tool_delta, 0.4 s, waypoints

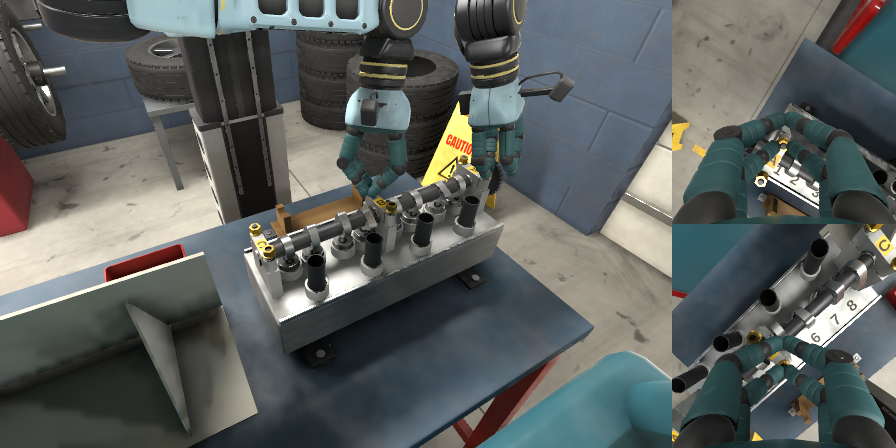R 49 312 437, -7 96 -27, -97 0 24, 0, tips 19 -7 129, 19 5 128, -19 6 129, -19 -7 129. L 252 315 484, 28 95 -15, -51 1 -86, 0, tips 19 7 129, 19 -5 128, -19 -12 130, -19 11 131. Base. Camera 509, 0 66 75, 100 0 0

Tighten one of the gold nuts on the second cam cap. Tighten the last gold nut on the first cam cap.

R495512502472501591503t500496501i500505501m500501500r500499500 L496511500472498583504t500504501i500494502m500502499r500497498 B500500500
